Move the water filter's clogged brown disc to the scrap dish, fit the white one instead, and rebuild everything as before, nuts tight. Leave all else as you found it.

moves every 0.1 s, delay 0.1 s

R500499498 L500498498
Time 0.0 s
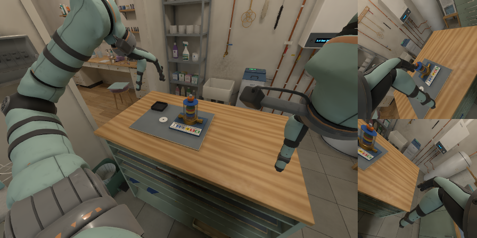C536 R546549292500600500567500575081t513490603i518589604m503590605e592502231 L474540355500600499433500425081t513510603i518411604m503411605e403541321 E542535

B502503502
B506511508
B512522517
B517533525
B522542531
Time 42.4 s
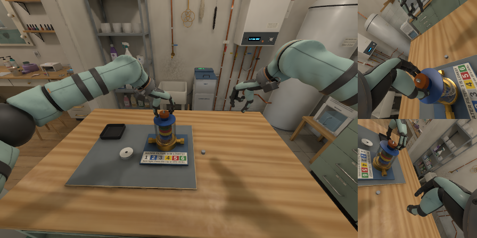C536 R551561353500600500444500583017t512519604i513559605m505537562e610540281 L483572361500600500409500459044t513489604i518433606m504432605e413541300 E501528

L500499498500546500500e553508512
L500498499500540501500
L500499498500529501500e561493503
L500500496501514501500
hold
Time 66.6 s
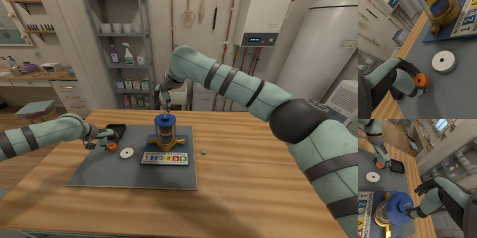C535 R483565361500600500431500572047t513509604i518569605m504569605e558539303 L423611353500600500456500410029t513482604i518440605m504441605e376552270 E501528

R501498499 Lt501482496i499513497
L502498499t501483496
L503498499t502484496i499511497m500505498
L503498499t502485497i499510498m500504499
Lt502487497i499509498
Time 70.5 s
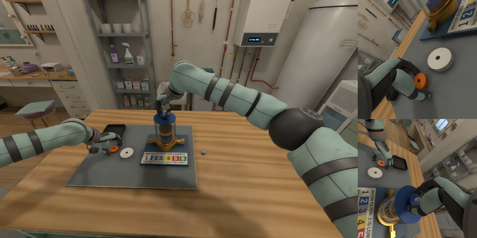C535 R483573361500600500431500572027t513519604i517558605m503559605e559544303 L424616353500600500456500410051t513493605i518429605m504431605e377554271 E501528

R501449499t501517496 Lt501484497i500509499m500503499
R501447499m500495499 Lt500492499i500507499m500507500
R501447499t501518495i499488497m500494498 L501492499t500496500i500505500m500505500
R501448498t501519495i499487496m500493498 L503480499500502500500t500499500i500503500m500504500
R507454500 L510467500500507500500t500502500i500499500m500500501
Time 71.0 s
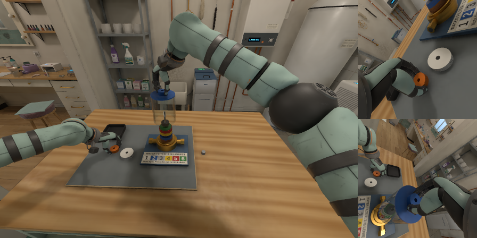C535 R483546362500600499431500572027t513520604i518559605m503560605e552529300 L424615353500600500456500410031t513482604i518438605m503438605e377554271 E501528

R518464505 L522457501500514500500t500503500i500498500
R530484512 L533453503500520500500
R542509518 L540452504500525500500t500504500i500497500m500499499
R547528521 L543453505500528500500t500502500i500498500m500497499
R546537521 L544454506500530500500t500506500i500494500m500492500
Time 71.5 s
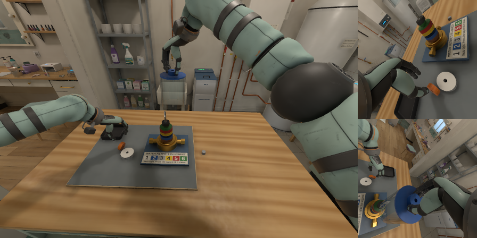C535 R495534367500600500431500572026t512520604i518558605m503559605e551523299 L437593355500600500431500427036t513485604i518436605m503438605e382549278 E501528

R543541519e529525507 L544455505500531500500
R540543516e527525505 L545456504500532500500
R538544515 L547458503500531500500i500499500
R536546515 L549460504500530500500
R534547514 L550467505500527501500
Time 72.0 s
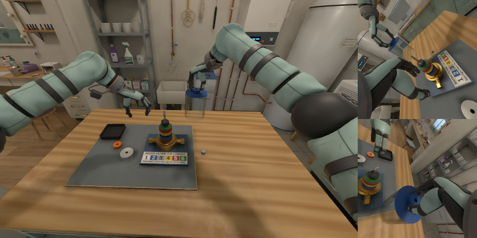C536 R517558378500600500431500572026t512520604i518558605m503559605e568537301 L461569358500600500402500479048t513491604i518430605m503430605e402543295 E501528

R530546512 L549479505501522501500e573492522
R522540508 L538494503501517500500e562502514
R511529503 L520510500500511500500e538508507
R503516499 L506513498500506500500e520510504
R499506498 L500508498
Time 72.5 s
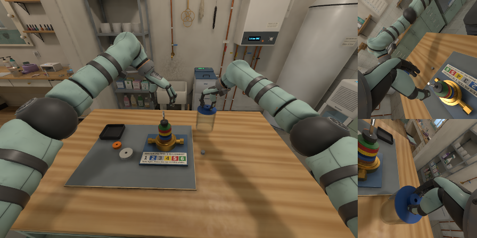C536 R531582385500600500431500572026t512520604i518558605m503559605e572550301 L482562361500600500402500518049t513491604i518430605m503430605e432540304 E501528

R499500498
L499500497500500500500
hold
hold
hold
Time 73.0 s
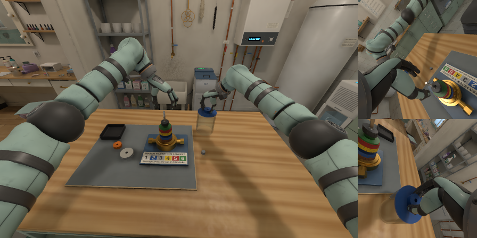C536 R532584385500600500431500572026t512520604i518558605m503559605e573552302 L483565361500600500402500520049t513491604i518430605m503430605e434542305 E501528

R499498497
hold
hold
hold
hold
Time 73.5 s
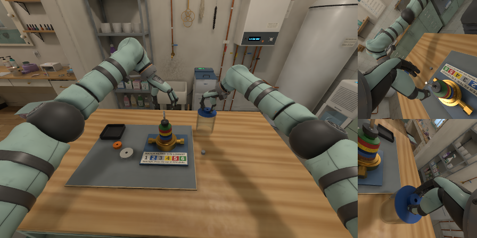C536 R531584385500600500431500572026t512520604i518558605m503559605e573552302 L483565361500600500402500520049t513491604i518430605m503430605e434542305 E501528

R499498497 L499499497
R499498496 L498499497
hold
hold
hold
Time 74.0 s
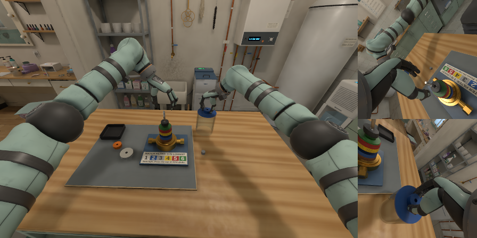C536 R531584385500600500431500572026t512520604i518558605m503559605e574552301 L483565361500600500402500520049t513491604i518430605m503430605e434542305 E501528

R500506498 L500512497501509500500t500498500i500501500m500501500
R500514498 L500526497500517500500t500492500i500504500m500502500
R500511498 L500531498500515500500t500498500i500502500
Rt502519495m501493497 L500529497500509500500t500493500i500505500m500503500
L499524496t500502500i499500500m500501500
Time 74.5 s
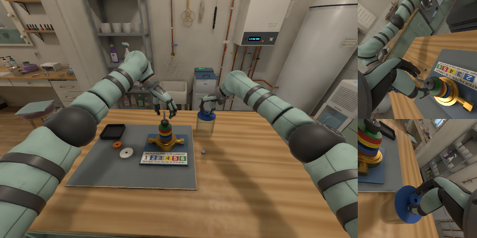C536 R531589385500600500431500572026t512520604i518558605m503559605e574554301 L483576361501600500408501539042t513487604i518433605m503432605e439546305 E501528

L499520496t500502500i500499500
L499511497
L499502497
hold
hold
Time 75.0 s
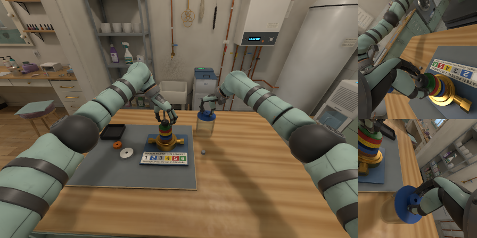C536 R531589385500600500431500572026t512519604i518558605m503559605e574554301 L483583361501600500408501540043t513488604i518433605m503433605e439551306 E501528

Rt502515496i499491498m500495498 Lt500497500i500503500m500503500
Rt500505499i500497499m500498499 L499498496t500492500i500508500m500509500
Rt500499500i500501500m500501500 Lt500488500i500512500m500512500
Rt500499500i500501500m500501500 Lt500489500i500512500m500511500
Rt500498500i500502500m500502500 Lt500495499i500503499m500502499
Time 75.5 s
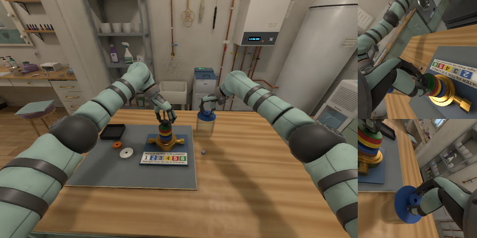C536 R531589385500600500431500572029t513518604i518559605m503560605e574554301 L483583361500600500408501540027t513481605i518441605m503442606e438551306 E501528

Rt500498500i500502500m500502500 Lt502478493i499513496m500505497
Rt500495500i500505500m500506500 Lt505462481i499524489m500511494
Rt500494500i500507500m500506500 Lt506457475i499529486m501514493
Ri500505500 Lm501513494
R500497497 L500498496501497500500t507457474i497532484m501515494
R501488496500501500500t500499500 L500498496501480501500e475516499
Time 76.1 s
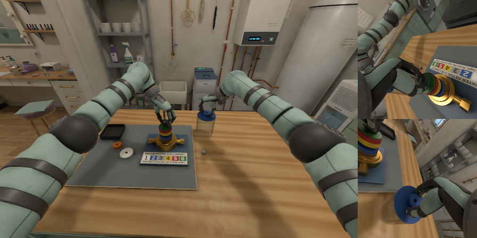C536 R531589385500600500431500572042t512512604i518567605m503567605e574554301 L483583361501600500408501540021t512477604i519442605m503445604e439551305 E501528

R501477495500502500500 L500498496500462500500e456523495
R507471485501509500500 L500498497500451499500
R518469469500519500500 L500498498500446500500t510457475i498529486
R526470456500527500500 L501498497501443500500t510459477i498528487m501514494
R529473450500532500500 L501498497501442499500t510461479i498527488m501513495
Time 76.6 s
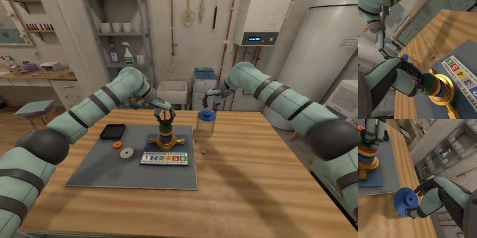C536 R535578378500600500443500582044t512511604i518567605m503568605e586549298 L483584361499600500404499471021t509477604i519443605m503445605e418559301 E501528

R527475451499533501500 L501498498500443499500t510462480i497526489
R526475454499531501500e528469474 L501498498500443499500t511463481i497525489
R521476464499524500500 L501498498501443499500t511464482m501513495
R514478476499515500500 L502498498501443500500m500512495
R507484487499508500500 L502498499500442500500t512466484i493523490
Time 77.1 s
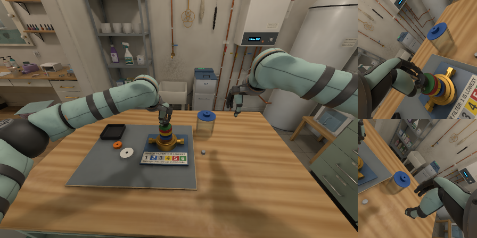C536 R549565355500600501495499600044t512511604i518567605m503568605e606535283 L483584361500600500481500402020t508477604i523444605m504444605e414549301 E501528

L502498499500442500500t513467484
L503498499501442501500
L503497500501442501500t516469485i488521490m501510496
L503498500501447501500t517471486m501509497e561479495
L501498500500455501500t518471487m501508497e560483492
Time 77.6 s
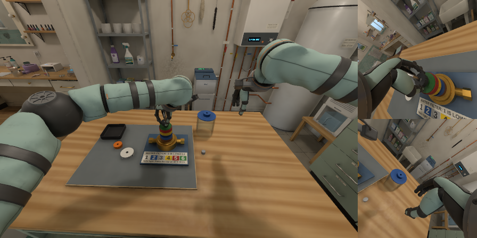C535 R550561352500600500502500600044t512511604i518567605m503568605e607532282 L483584361501600499579499438016t506475603i527447604m503446604e440535305 E501528

L499500500500459501500t517470486m501509496e562491487
L500498502501472501500t515469484i493527488
L500497503502488500500t513467483i494528487
Lt512467483i495531486m502509496
Lt508464481m502510496
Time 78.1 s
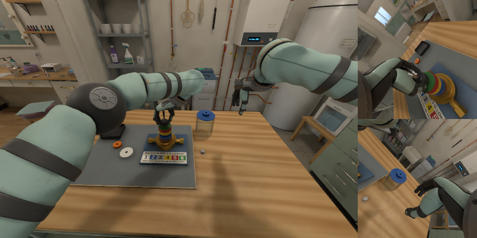C535 R550561352500600500502500600044t512511604i518567605m503568605e606532283 L483583361500600499600500494020t516476604i518441605m502447604e462530301 E501528

Lt504460476i502533484m502511495
hold
Lt501461478i502533485
R499500503 Lt501462478m502510495
Lt500463479i502532485m502509495
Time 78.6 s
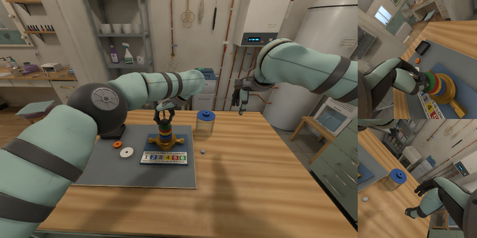C535 R550561352500600500502500600044t512511604i518567605m503568605e606532283 L483583361500600499600500494019t521476604i515441605m502448604e463530301 E501528

R499500502
Lt499464480i502531486
hold
hold
Lt499478492i501519495m501506498
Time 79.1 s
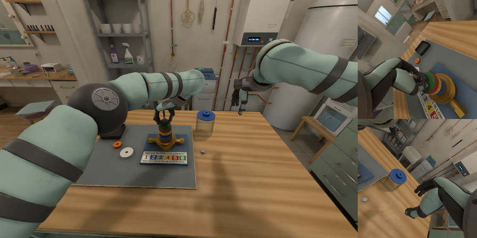C535 R550561353500600500502500600044t512511604i518567605m503568605e606532283 L483583361500600499600500494019t519476604i515441605m502447604e463530300 E501528

Lt500498500i500502500m500501500
Lt501501500i500499500m500499500
Lt502501500i500499500m500499500
L498498501t502501499i500499499m501498499
R499498499 Lt501501499i500498499m501498499
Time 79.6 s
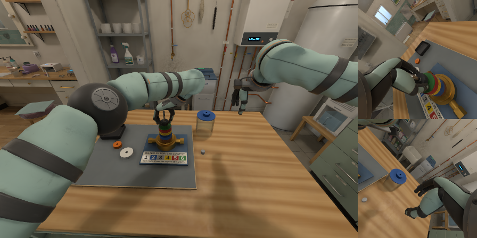C535 R550561353500600500502500600044t512511604i518567605m503568605e606532282 L483583361500600499600500494024t518478604i515438606m501445605e463530300 E501528

Lt499508500i500492500m500491500
Lt496509500i501493500m502490500
Lt495506501i502497500m502491500
Li502502500m502498500
L498499498500511500500t498500500i501504500e493489498
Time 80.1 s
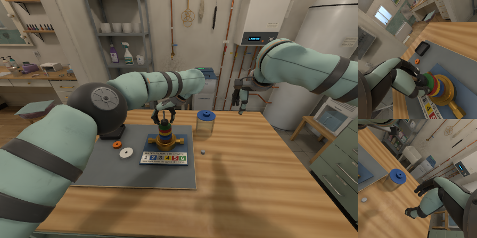C536 R550561353500600500502500600044t512511604i518567605m503568605e606532282 L483583361500600500600500494041t516486604i516432605m502434605e463530299 E501528

L498499498500534500500t499499500
L498498498500551500500t499499500e448476502
L499497497500556499500
L499498498499557499500
L500499499499557499500
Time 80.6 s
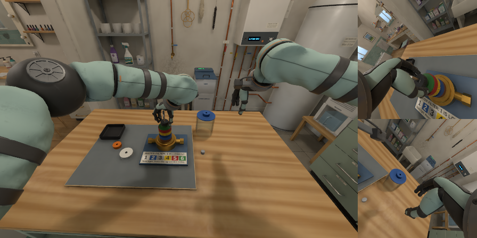C536 R550561353500600500502500600044t512511604i518567605m503568605e606532282 L483583361499600500575501434039t513486604i517435605m503435605e444520300 E501528

L500499499500557499500
L499499499500557499500
L498498499499557499500
L498499499499557500500
L498499499500557499500
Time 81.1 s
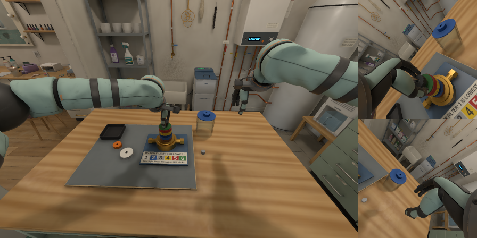C536 R550561353500600500502500600044t512511604i518567605m503568605e607532282 L483583361499600499475499403038t513486604i517436605m503435605e415530298 E501528

L498500500499557499500
L498500500499556499500
L499500500499557499500
L500499499499555499500
L501499498500550500500
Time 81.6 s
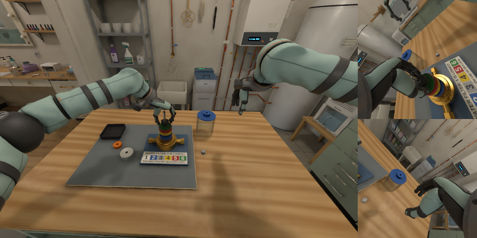C536 R550561353500600500502500600044t512511604i518567605m503568605e607532282 L483583361499600500403499477038t513486604i517436605m503435605e415547301 E501528

L501498499501544500500e566506511
L500499498500529500500
L500502496499512501500
hold
hold
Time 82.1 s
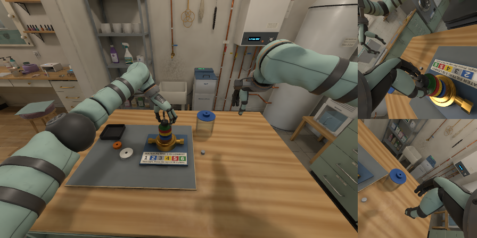C536 R550561353500600500502500600044t512511604i518567605m503568605e606532282 L483583361501600500409501541038t513486604i517436605m503435605e438550306 E501528

L498499497
hold
Lt500496500i500504500m500504500
Li500505500
Lt500496500m500504500
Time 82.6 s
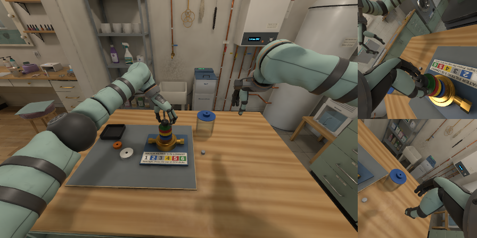C536 R550561353500600500502500600044t512511604i518567605m503568605e606532282 L483583361500600500409501541037t513485604i517436605m503436605e438550306 E501528

Lt500501500i500505500m500504500
Lm500504500
Lt499500500i500501500m500502500
Lt501484497i500508498m500503499
Lt502471491i500516494m500506497
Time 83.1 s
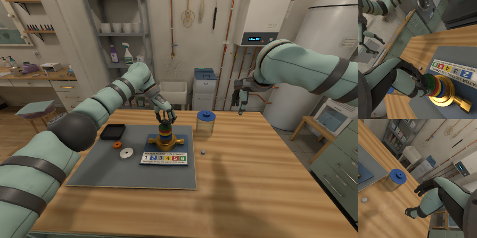C536 R550561353500600500502500600044t512511604i518567605m503568605e606532282 L483583361500600500409500541030t513484605i517442605m503442605e438550306 E501528

L499499497500493500500t502477493i500513496m500505498e491508500
L499498497500475500500t503475491i499516494m500505498
L499497497501459500500t505471489i499519493m500506498
L499497497501451500500t506467486i499523491m501508498e451512489
L500498498501446499500t507465484i499524490m501509497
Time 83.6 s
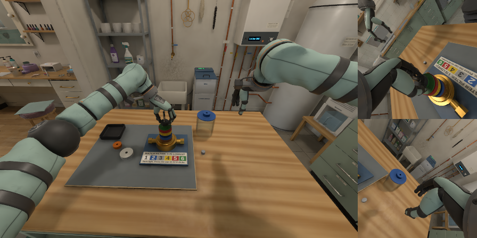C536 R550561352500600500502500600044t512511604i518567605m503568605e607532281 L483583361499600500400499507023t511479604i518443605m503444604e424554304 E501528

L501498498501443499500t508463483i498526489m501512496
L501497497500443499500t508465484i496524490
L501498497500443499500t509471489i497520493m500510497
L501498498500443499500t508476492i501517495m500507498
L501498498501443500500t506482495i501514496m500505499
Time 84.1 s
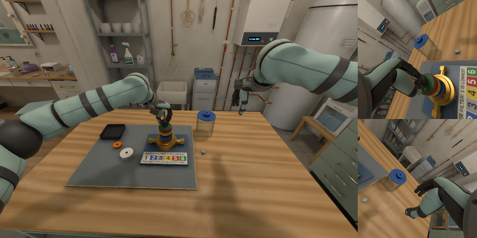C536 R550561353500600500502500600044t512511604i518567605m503568605e607532282 L483583361500600499445499416023t511479604i516443605m503444604e410548299 E501528

L502498498501442501500t504487497i499511497m500503499
L502498498500442501500t503491498i499509498m500502499
L502498499500442501500t503492499i500508499m501502500
L501499499501443501500i500511498e559475502
L500498499501443501500t503485496i499514496m501505499
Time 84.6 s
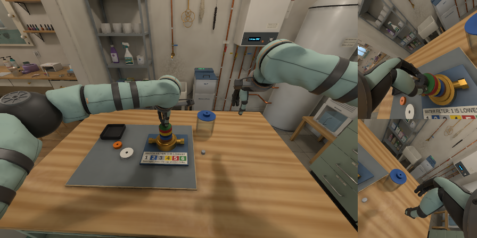C536 R550561353500600500502500600044t512511604i518567605m503568605e607532282 L483583361501600499549499413025t513480604i518442606m503444605e429534303 E501528

L500498499500448501500t504482495i499516495m500506498
L500499499500456501500t503484496i499512497m500504499
L499500498500461501500t503486497i500511497e557504490
L500498499501475501500t503487497i500510497m500503499
Lt502487497m500502499
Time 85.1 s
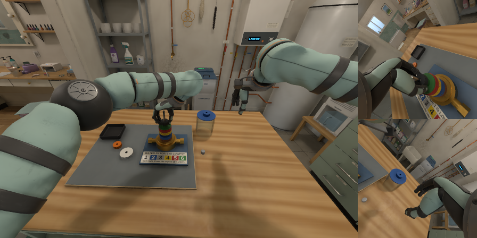C535 R550561353500600500502500600044t512511604i518567605m503568605e606532282 L482584361500600498599500487024t514480605i518443606m503445605e459529301 E501528

Lt503490498i499510498
L499498499500500500500
Lt503488498i499512497
Lt503489498i499510498
Lt502492498i500508498m501502499
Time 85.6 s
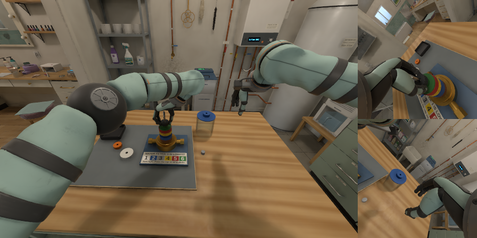C535 R550562353500600500502500600044t512511604i518567605m503568605e606532282 L483584361500600500600500494024t513480605i517442606m503444605e463530300 E501528

L500498499500502500500t501497499i500503499m500501499
L500498499500504500500t500501500i500499500m500499500e501497498
L499498499500511500500t500502500
L499497499500520500500t500502500i500499500m500498500
L499497499500534499500t500503500i500498500m500498500
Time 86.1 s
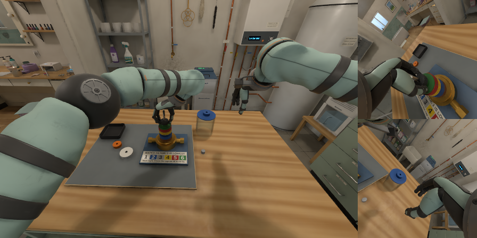C536 R550561352500600500502500600044t512511604i518567605m503568605e606531282 L483583361499600500598501481028t513481605i517440606m503442605e461526299 E501528

L499498498500547499500t500505500i500494500m500495500
L499498498500553500500i500494499m500493500
L499498498500554500500i500497499m500495500
L499498499499553499500t500501500
L499499499499553499500i500501500m501500500
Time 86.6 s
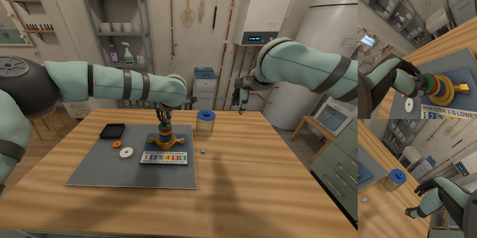C536 R550561352500600500502500600044t512511604i518567605m503568605e606531282 L483582361500600500545500411039t513486605i518435605m503435605e436520299 E501528

L499499499500553500500
L498499499500553500500
L498500499499554500500
L498500499499554499500
L498500500499553499500
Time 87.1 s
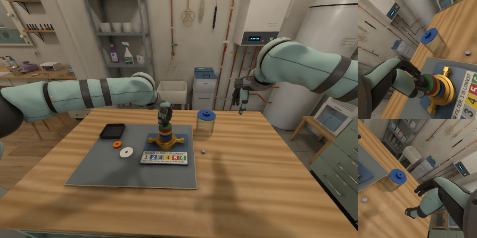C536 R550561352500600500502500600044t512511604i518567605m503568605e607531282 L483582360499600500447499415039t513486605i518435605m504435605e412532298 E501528

L499500500499553499500
L500500499499554499500
L500500499500554500500
L500499499500551500500
L500498499500547500500e564506511
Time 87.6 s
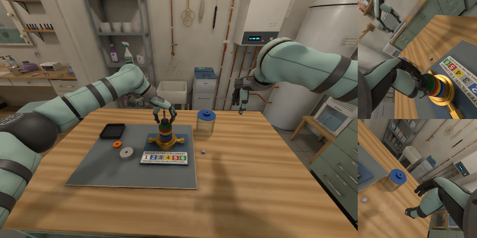C536 R550561352500600500502500600044t512511604i518567605m503568605e607531281 L483582361500600500400500500039t513486605i518435605m504435605e418547302 E501528

L500499498500535500500
L500501496500516501500
L499500496501504502500
hold
hold
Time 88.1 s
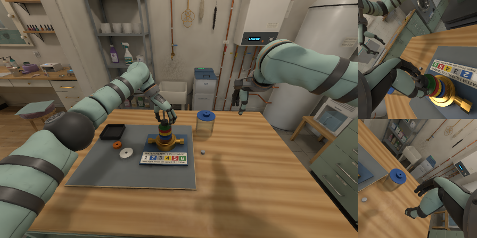C536 R550561353500600500502500600044t512511604i518567605m503568605e606532282 L483583361501600500409500541039t513486605i517435605m504435605e437549306 E501528

hold
Lt500497500i500503500m500503500
Lt500495500i500505500m500505500
Lt500495500i500505500
Lt500495500i500505500m500505500
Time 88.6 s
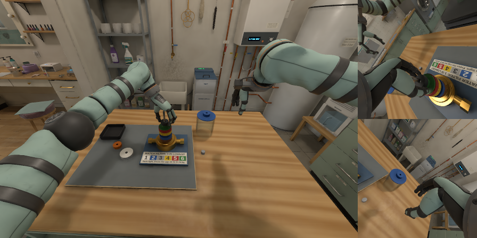C536 R550561353500600500502500600044t512511604i518567605m503568605e606532282 L483583361500600500409500541032t513483605i517439605m504439605e437549306 E501528

Lt500495500i500504500m500505500
Lt501491498i500505499m500502499
Lt503474490i500517494m500507497
Lt505460479i499527488m500513494
L500499497500497500500t505460478i499528487
L500498497500480500500t506459478i498530487m500514495e474515498
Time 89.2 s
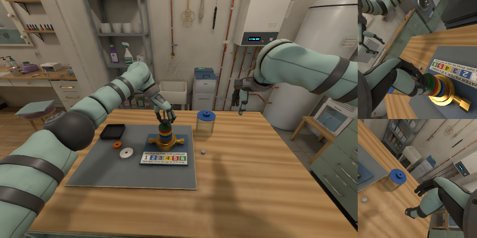C536 R550561353500600500502500600044t512511604i518567605m503568605e606532281 L483583361500600500409500540023t512478604i519443605m504443604e437549306 E501528

L500498497500461500500t506462481i497526489m501511496
L500498498501451499500t507468486i498522492m501509497
L500498498501446499500t506474490i500517494m501506498
L500498498500443499500t505482495i500512497m501504499
L501498498500443499500t505487497i499509498m501502500
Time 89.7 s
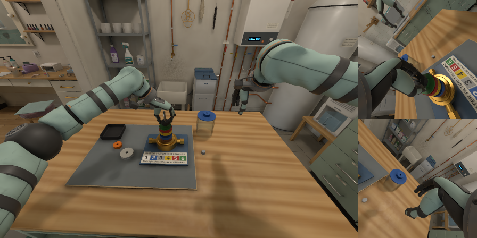C536 R550561353500600500502500600044t512511604i518567605m503568605e607532282 L483583361499600500404499471022t511478604i518443605m503444604e415554302 E501528

L501498498500443499500t505490498i499507498m501501500
L501498498500443500500t505493499i499506499
L501498498500443500500t505494499i499505499m500501500
L501498498501442500500t505492498i499507498m500502499
L501498499501442501500t504487497i499511497m500504499
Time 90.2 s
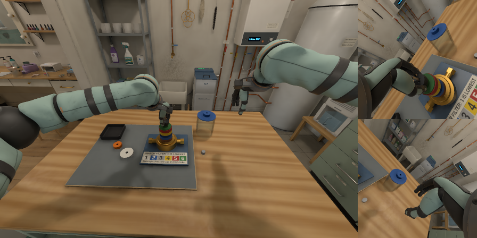C536 R550561353500600500502500600044t512511604i518567605m503568605e607532282 L483583361500600499481499402025t512479604i518441606m503442605e414541300 E501528

L501499499500442501500t504480494i499516495m501507498
L500499499500442501500t505473490i499520493m501509497e559476502
L500498499501442501500t505472489i499521493
L500498499501447502500
L499498499500455501500t504474490
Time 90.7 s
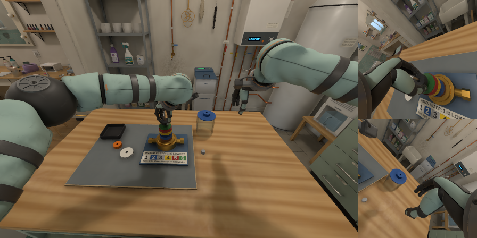C536 R550561353500600500502500600044t512511604i518567605m503568605e606532282 L483583361501600499579499439023t513478604i518442605m503444605e441527303 E501528

L498500499500460501500t504477492i499517495m500507498e555509492
L499498499500472501500t504481494i499515496m500505498e547508490
L500497499501488500500t503484495i499512496m500503499
Lt503488497i499510497m501503499
Lt503492498i500508498m501502499
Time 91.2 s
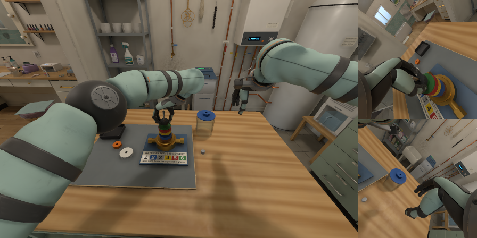C536 R550561353500600500502500600044t512511604i518567605m503568605e606532282 L483582361500600499600500494023t513478604i517442606m503443605e463529299 E501528

Lt502492498
L499498498500502500500t501496499i500503499m500501499
L499498499500504500500t500499500i499500500m499500500
L499498499500510500500t500501500i499499500m500499500
L499498499500518500500t500502500i500499500m500498500
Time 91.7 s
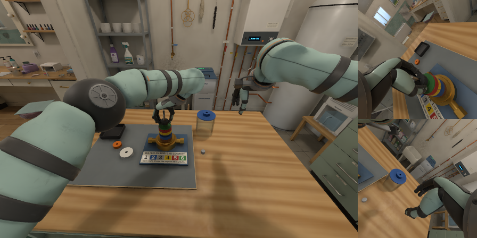C536 R550561353500600500502500600044t512511604i518567605m503568605e606532282 L483583361500600499600500492025t513479604i518440605m503442605e463528299 E501528

L498499498500531500500t500502500i500498500m500498500
L499499498500545500500t500504500i500497500m500496500
L499498499500552500500t500506500i500495500m500495500
L499498498500553499500t500505500i500497500
L499498498499553499500t500503500m501498500
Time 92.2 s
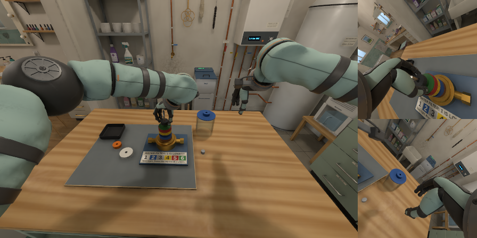C536 R550561352500600500502500600044t512511604i518567605m503568605e606532282 L483583361499600500573501432034t513484604i517436606m503437605e443520299 E501528

L499498499500553499500t500501500
L498499499500554499500
L498499499499554500500
L498499499499553500500
L498500499500553499500
